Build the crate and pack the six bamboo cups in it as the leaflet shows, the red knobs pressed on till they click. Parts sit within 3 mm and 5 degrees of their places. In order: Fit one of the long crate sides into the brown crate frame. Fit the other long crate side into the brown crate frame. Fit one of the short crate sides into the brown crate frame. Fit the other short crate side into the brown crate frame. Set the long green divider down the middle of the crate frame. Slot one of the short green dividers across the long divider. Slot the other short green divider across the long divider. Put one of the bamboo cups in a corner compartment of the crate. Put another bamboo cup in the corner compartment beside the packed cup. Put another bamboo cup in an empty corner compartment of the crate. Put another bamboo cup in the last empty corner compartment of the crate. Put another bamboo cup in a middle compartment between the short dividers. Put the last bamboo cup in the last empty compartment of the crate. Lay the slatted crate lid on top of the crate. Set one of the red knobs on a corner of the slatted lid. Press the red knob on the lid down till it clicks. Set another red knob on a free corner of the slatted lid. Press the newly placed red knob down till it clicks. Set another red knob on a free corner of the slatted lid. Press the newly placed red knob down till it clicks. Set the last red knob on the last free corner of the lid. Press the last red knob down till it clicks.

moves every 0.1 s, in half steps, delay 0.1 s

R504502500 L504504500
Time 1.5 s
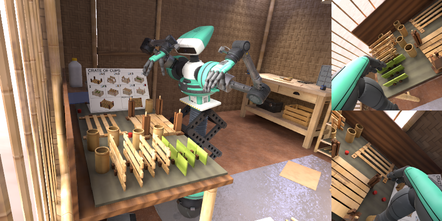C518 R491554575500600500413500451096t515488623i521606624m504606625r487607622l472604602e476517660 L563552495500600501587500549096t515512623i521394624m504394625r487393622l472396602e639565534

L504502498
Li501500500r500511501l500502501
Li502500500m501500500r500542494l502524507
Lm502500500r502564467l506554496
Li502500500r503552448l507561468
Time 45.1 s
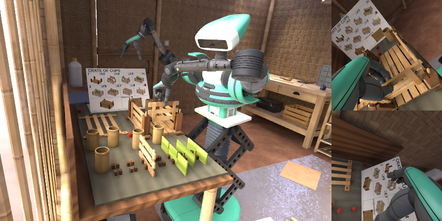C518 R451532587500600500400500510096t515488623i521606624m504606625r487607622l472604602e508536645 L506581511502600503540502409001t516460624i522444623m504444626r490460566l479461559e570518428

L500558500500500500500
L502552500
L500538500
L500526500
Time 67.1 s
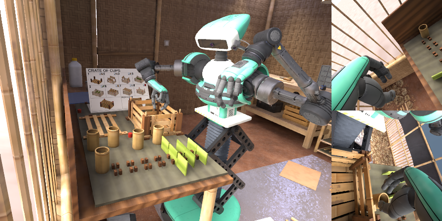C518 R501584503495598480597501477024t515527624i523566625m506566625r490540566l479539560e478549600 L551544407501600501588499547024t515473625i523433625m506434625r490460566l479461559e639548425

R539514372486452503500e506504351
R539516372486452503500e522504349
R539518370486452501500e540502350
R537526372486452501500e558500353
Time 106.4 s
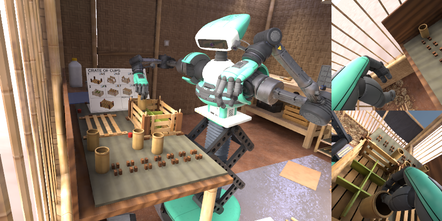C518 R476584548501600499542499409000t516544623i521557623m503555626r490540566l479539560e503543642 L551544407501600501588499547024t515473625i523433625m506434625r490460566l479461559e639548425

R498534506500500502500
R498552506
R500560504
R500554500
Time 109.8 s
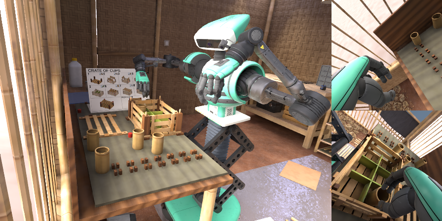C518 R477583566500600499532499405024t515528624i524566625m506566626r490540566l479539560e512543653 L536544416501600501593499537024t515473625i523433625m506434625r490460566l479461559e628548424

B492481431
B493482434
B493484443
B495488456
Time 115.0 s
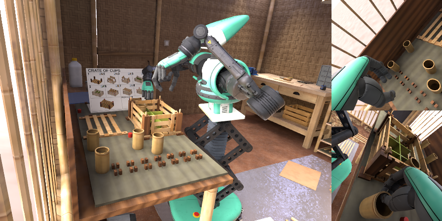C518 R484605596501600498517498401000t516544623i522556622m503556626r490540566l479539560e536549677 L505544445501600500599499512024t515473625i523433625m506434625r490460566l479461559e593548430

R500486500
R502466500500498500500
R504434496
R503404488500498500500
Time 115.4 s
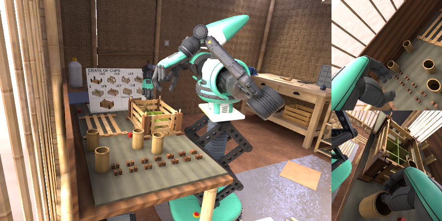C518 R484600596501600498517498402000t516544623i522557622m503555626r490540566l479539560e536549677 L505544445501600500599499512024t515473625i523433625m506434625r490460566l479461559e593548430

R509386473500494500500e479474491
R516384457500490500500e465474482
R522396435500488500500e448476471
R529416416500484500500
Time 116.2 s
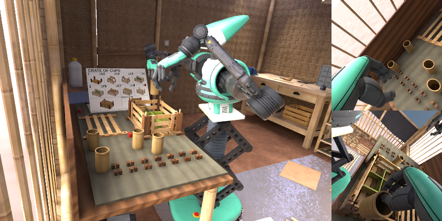C518 R493566568501600499536499407000t516544623i522557622m503555626r490540566l479539560e517542664 L505544445501600500599499512024t515473625i523433625m506434625r490460566l479461559e593548430

R519574451498490500500e478518473
R511580473498494500500e493520490
R505564490e500516500
R502544498
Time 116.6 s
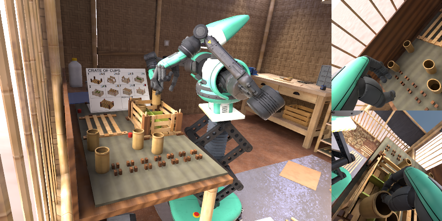C518 R497580559501600499542499409000t516544623i522557622m503555626r490540566l479539560e511545657 L505544445501600500599499512024t515473625i523433625m506434625r490460566l479461559e593548430

R498520500
R500508500
hold
R502502502
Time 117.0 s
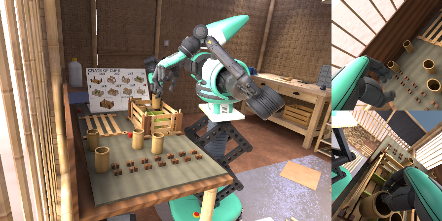C518 R497584558501600499542498409000t516544623i522557622m503555626r490540566l479539560e511548658 L505544445501600500599499512024t515473625i523433625m506434625r490460566l479461559e593549430

hold
hold
R498516500498500502500
R498534500
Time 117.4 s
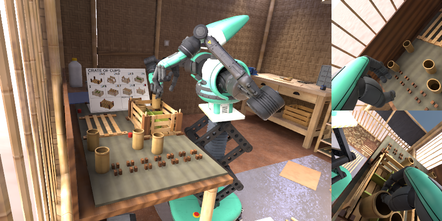C518 R497584559501600498542498409000t516544623i522557622m503555626r490540566l479539560e511548658 L505544445501600500599499512024t515473625i523433625m506434625r490460566l479461559e593549430

R498552502498500502500
R498558502
R500554500
R500544500
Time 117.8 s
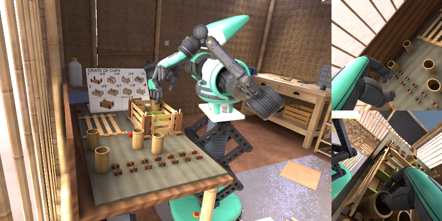C518 R497594559500600497542498409000t516544623i522557622m503555626r490540566l479539560e512551659 L505544445501600500599499512024t515473625i523433625m506434625r490460566l479461559e593549430

R500532500
R500520500
R500512500
hold
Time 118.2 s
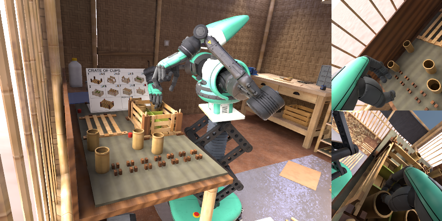C518 R496600559500600497542498409000t516544623i522557622m503555626r490540566l479539560e513554659 L505544445501600500599499512024t515473625i523433625m506434625r490460566l479461559e593549430

hold
Rt499501500i499494498m501499500 L497516510500504500500
Rt499500500i500498499 L489532525500506500500
R500502500t500500499i500501500m500501500 L480560543500512502500
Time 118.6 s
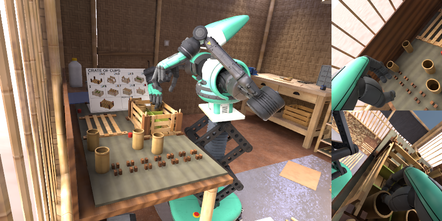C518 R497600559500600497542498409000t516543623i522556622m503555626r490540566l479539560e513554659 L504546447501600500599499510024t515473625i523433625m506434625r490460566l479461559e593549430

R500502502t500500499i500502500 L475586557500516502500
Rt500499499i500502500m499502499 L473608564500518502500
R500500500t500498500i500503500m499503500 L473618562500518502500
R500498500t500492501i500507501m499507500 L479626553500516502500e516512505
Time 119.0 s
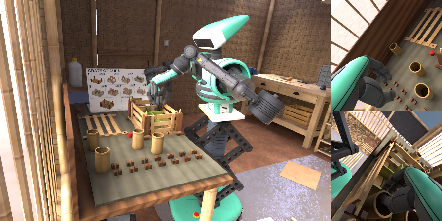C518 R496600559500600497542498409001t516542623i522559623m503557626r490540566l479539560e513554659 L499564459500600500600500499024t515473625i523433625m506434625r490460566l479461559e595553430

R500494500t500488501i501510502m501509500 L482628543500514502500
R502482500t499489501i501509502m502507499 L490618531
R500464502t499492501i501505502m503504500e498478502 L493600518502504502500
R497434512500506500500i501500501m503501500e505464510 L496572508
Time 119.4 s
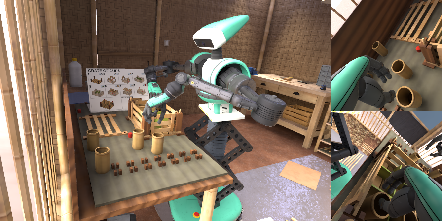C518 R497597559500600497542498409022t515530624i523569625m504566625r490540566l479539560e513554659 L496589467500600500600500491024t515473625i523433625m506434625r490460566l479461559e597555431

R493408526500516500500i501498501m502500500 L498546502500502502500
R489406559500536500500i500496500 L502524500
R483418591502554500500i500498500 L502510500
R478434613502566498500
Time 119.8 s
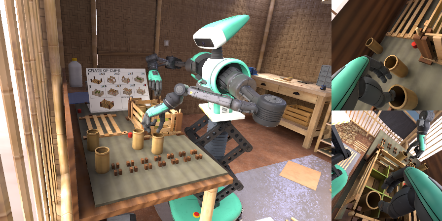C518 R494579567499600497525498403024t515527624i524567626m506566626r490540566l479539560e517546665 L496598467499600501599501490024t515473625i523433625m506434625r490460566l479461559e599556432

R477448621502570498500
R475454626502572498500
R473454624502572498500
R473452624502574500500
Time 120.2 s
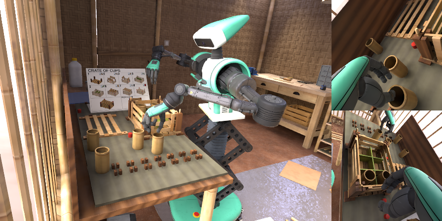C518 R489567593499600499474499403024t515527624i524567625m506566626r490540566l479539560e541541680 L496597467499600501599501490024t515473625i523433625m506434625r490460566l479461559e599556432

R475454624502574500500
R475454626502572498500e571502514
R473454626502572498500
R471452624502574498500
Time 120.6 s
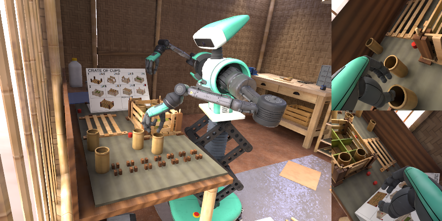C518 R484557619499600500429499430024t515527625i524567625m506566626r490540566l479539560e561539685 L496597467499600501599501490024t515473625i523433625m506434625r490460566l479461559e599556432

R473454622502572498500
R476460609502564498500
R479468591502552500500
R485478563502538500500
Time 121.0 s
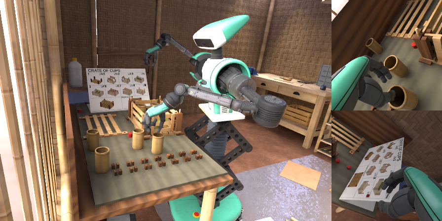C518 R479547643500600500404500472024t515527624i524567625m506566626r490540566l479539560e568540685 L496597467499600501599501490024t515473625i523433625m506434625r490460566l479461559e599556432

R490488539502524500500
R493496516
hold
R500502500
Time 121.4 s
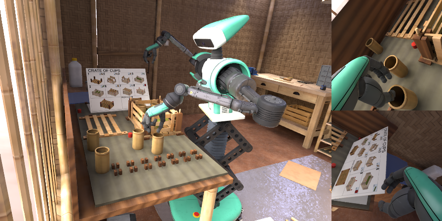C518 R477544650500600500401500486024t515527624i524567625m506566626r490540566l479539560e568539685 L496597467499600501599501490024t515473625i523433625m506434625r490460566l479461559e599556432

R500502500500500500500
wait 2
L500502498
hold
L500502498
hold
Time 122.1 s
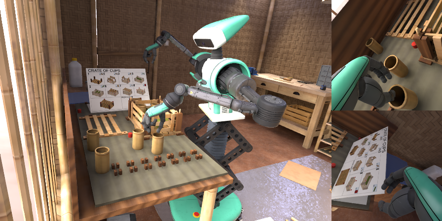C518 R477544650500600500401500486024t515527624i524567625m506566626r490540566l479539560e567539685 L496597467499600501599501490024t515473625i523433625m506434625r490460566l479461559e599556432

hold
L498512500
L498522500
L500532500
L500534500
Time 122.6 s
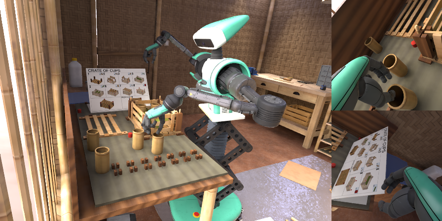C518 R477544650500600500401500486024t515527624i524567625m506566626r490540566l479539560e567539685 L496600467499600501599501490024t515473625i523433625m506434625r490460566l479461559e599556432

L500530502
L500522500
hold
L500506500
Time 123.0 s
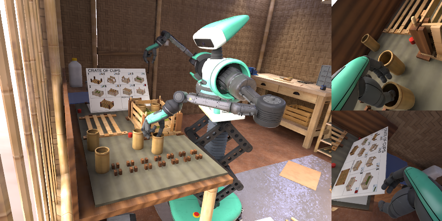C518 R477544650500600500401500486024t515527624i524567625m506566626r490540566l479539560e567539685 L496605467499600501599501490024t515473625i523433625m506434625r490460566l479461559e599556432

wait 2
Lt501492500i498504500m498504501
Lt501490500i498508498
Lt501489499i499508498m498504501
Lt501488498i499508498m499504501
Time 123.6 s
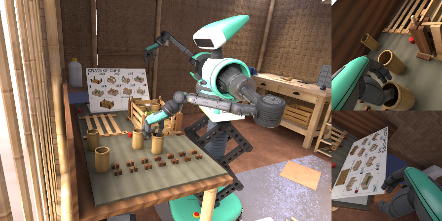C518 R477544650500600500401500486024t515527624i524567625m506566626r490540566l479539560e567539685 L496605467499600501599501490015t516467625i522437625m504437626r490460566l479461559e599556432

Lt501491498i499507497m500505500
Li499507497m500505499
Lt501493498i500508497m500506499
Lt501490497i500508497m500504499
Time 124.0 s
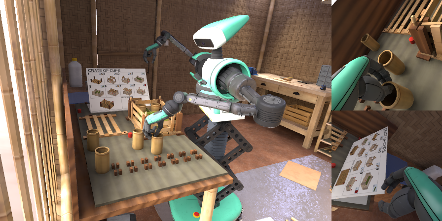C518 R477544650500600500401500486024t515527624i524567625m506566626r490540566l479539560e567539685 L496605467499600501599501490000t516459624i521444622m504442626r490460566l479461559e599556432

Lt501487495
Lt501486494i499508496m501503498
Lt501485493m501505497
Lt501484493m501506497
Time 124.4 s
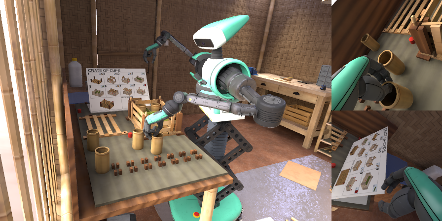C518 R477544650500600500401500486024t515527624i524567625m506566626r490540566l479539560e567539685 L496605467499600501599501490000t516457623i522445622m504444626r490460566l479461559e599556432

L500500500
L500486502
L500466506500502500500
L503434520500510500500
